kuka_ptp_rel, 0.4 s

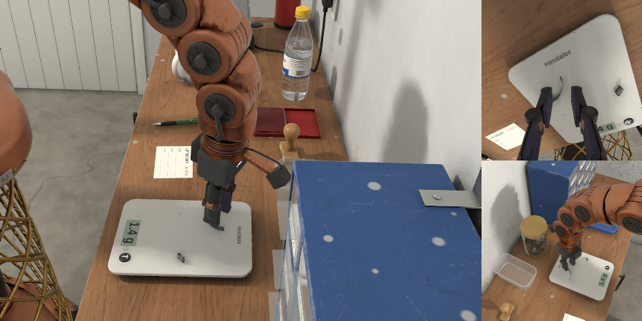R joints -23 16 -9 18 17 21 10, 515 321 63, -9 0 -100, 30 -95 -3, 24. Torso joints 578. Camera 975 -112 628, -56 58 -59, 70 71 3

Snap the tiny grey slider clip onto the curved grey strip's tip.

PTP_REL {A1 0.09, A2 0.44, A3 -0.68, A4 -0.42, A5 -0.81, A6 0.35, A7 -0.76}
